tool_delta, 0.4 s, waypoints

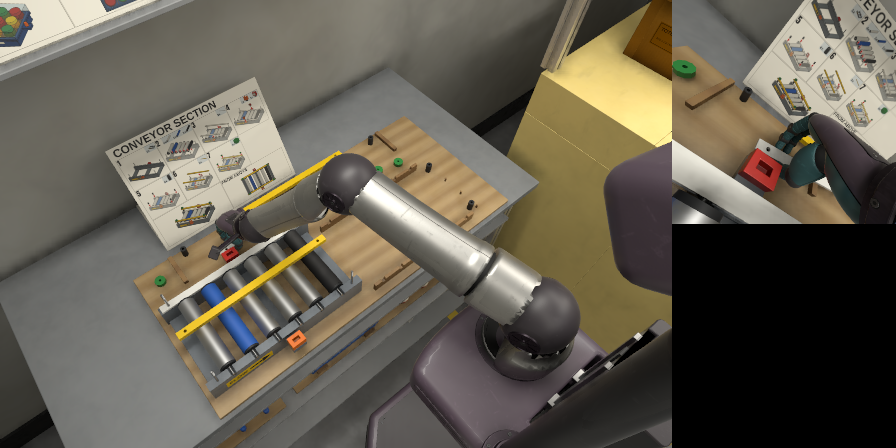R -279 1093 674, -4 100 4, -68 -6 73, 17, tips 15 30 124, 23 62 125, 6 63 125, -9 41 58, -22 40 52. Base. Camera 1130, -1 83 56, 100 1 0

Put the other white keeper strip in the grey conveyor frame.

R479502479500500500504t501499500i500503500m500501500r500500504l500500502 B500500500
